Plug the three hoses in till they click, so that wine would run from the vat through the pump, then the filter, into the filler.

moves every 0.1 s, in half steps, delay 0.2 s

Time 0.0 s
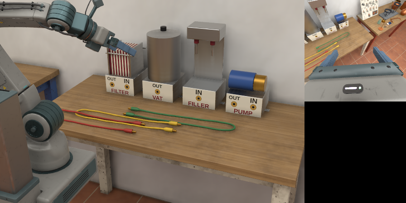C525 R474598560571559538555487417110e350577567

hold
B499500497
B496500488
B492500474
B488500459
R499500497 B485501447
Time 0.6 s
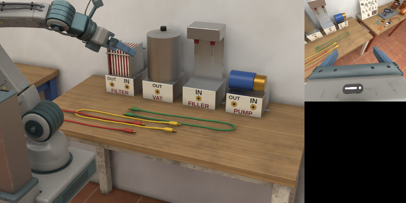C525 R474598558572559537554487416110e350577567

B482501438
R501500498 B480501430
B477502424
B476502419
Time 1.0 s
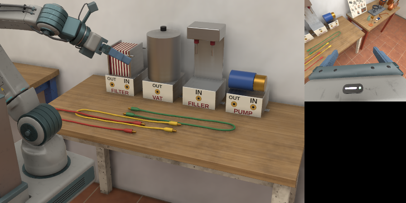C525 R473598540577559526540487409110e352577568

B475502417
B476502419
R500500500 B476502420
B478502425
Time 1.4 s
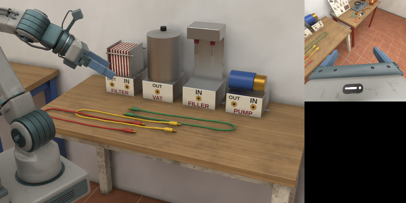C525 R465598514581559508519487403110e354577568

B480502433
B483501442
B485501452
B489501464
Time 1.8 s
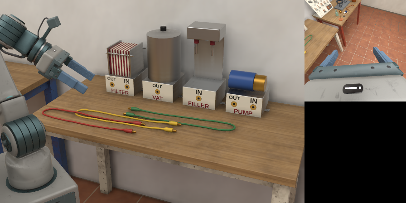C525 R454598492581559491498487401110e356577569

R501500503 B493501476
B498501490
B505501497
B516501500
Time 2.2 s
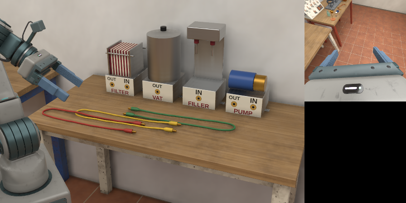C525 R447598483579559483489487401110e357577568

B529501500
B541500497
B551500495
B559500495
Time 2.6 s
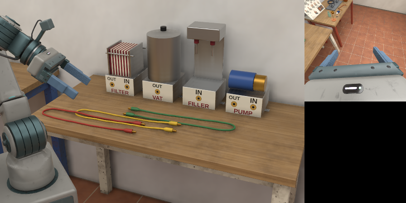C525 R454598487580559484490487401110e362577571

B565500498
B569500498
B569500498
B567500498
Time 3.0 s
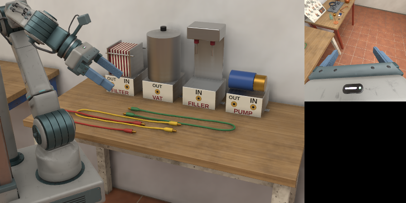C525 R476598498579559484489487401110e383577582

B562500498
B555500498
B545500498
B534500499
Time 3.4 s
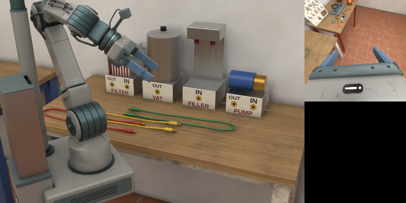C525 R500598510579559483489487401110e407577594

B522500499
B510500499
hold
hold
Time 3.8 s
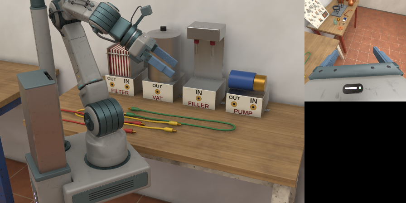C525 R511598516579559483488487401110e421577601

hold
hold
hold
hold
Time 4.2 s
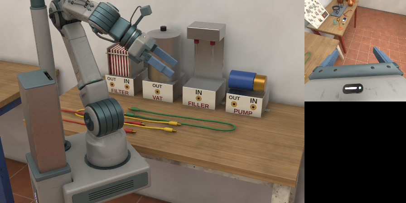C525 R511598516579559483488487402110e421577602

hold
hold
hold
hold
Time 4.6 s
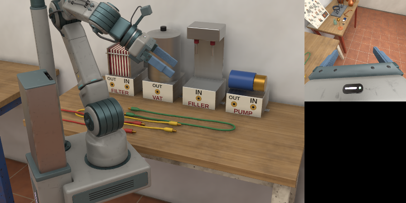C525 R511598516579559483489487401110e421577602

R501500498
R503498495498500499500
R505496489497498498500
R509492482494498499500
R511490474492498498500
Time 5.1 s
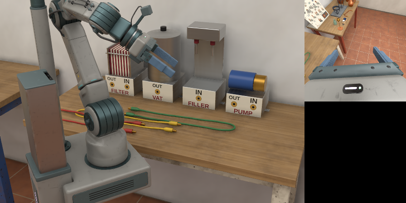C525 R511598515580558483489487402110e421577601

R514488469490496497500
R517488464489496495500
R520486456487496494500
R523488451486496496500
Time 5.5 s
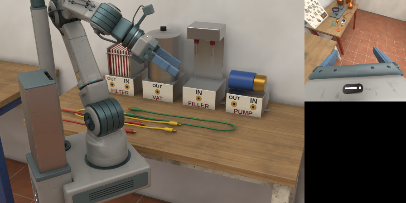C525 R513596510581556482491481402110e422574597

R525486443483496497500
R529488436480498498500
R534492432478496498500
R541500441479494499500
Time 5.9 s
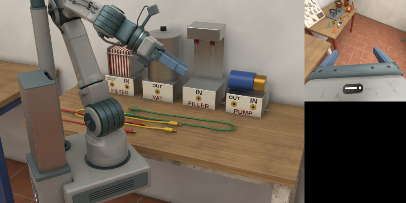C525 R518593499583552478493471405110e424570589

R549512466487490502500
R554528500497486505500e512488453
R556536531503482507500e503492457
R554542554504474509500e501494461
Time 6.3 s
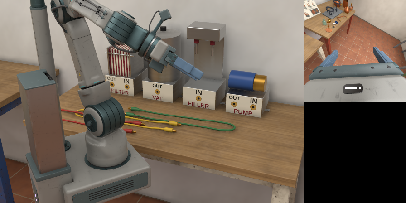C525 R527594490584550477498460408110e430566578

R551548571502468515500e503494464
R546552582500464519500e503496464
R542554589500460519500e505496465
R535556596499458518500e509496466
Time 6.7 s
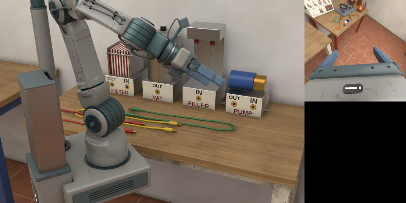C525 R538603501582557494519463409110e430565570

R530558600498456520500e514494466
R524556603498456520500e515496467
R517556606496454521500e520496468
R508558610496452521500e523496470
